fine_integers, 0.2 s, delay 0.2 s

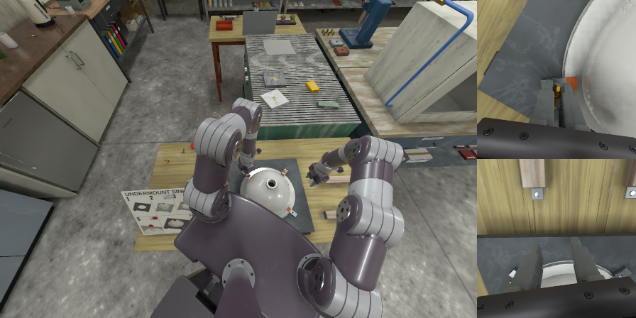R 491 -103 131, 0 -1 -100, -69 -73 1, 42. L 354 230 90, -1 0 -100, -42 -91 0, 13. Base. Head 34 60. Camera -1 39 942, 41 28 -87, 56 -83 0
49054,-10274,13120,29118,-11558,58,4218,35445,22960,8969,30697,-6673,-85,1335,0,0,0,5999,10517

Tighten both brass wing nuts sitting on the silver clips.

49365,279,12429,30404,-7994,22,4218,35408,22924,8967,30705,-6695,-51,34,7,-11,-2,5985,10515
